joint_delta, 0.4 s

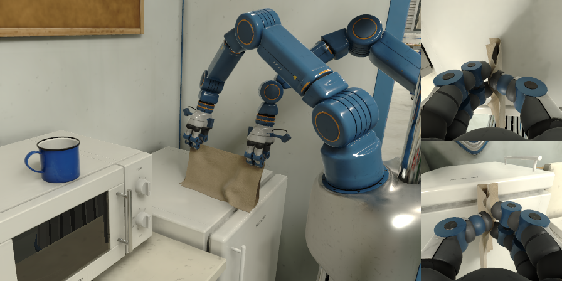R joints -39 65 18 90 -28 44 -54, 311 258 1006, -11 14 -98, -59 78 18, 0, tips 0 -10 112, 15 8 114, -16 8 115. L joints 13 43 -10 84 -35 48 130, 512 409 1005, -4 23 -97, 59 -78 -21, 0, tips 0 9 113, 15 -10 115, -16 -9 115. Torso joints 285. Camera -715 722 1426, 91 -27 -31, -27 -96 5

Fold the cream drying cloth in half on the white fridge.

R611512511541490435418500t500503498i500497499m500497498 L440609478413489542564501t500495497i501505497m500503498
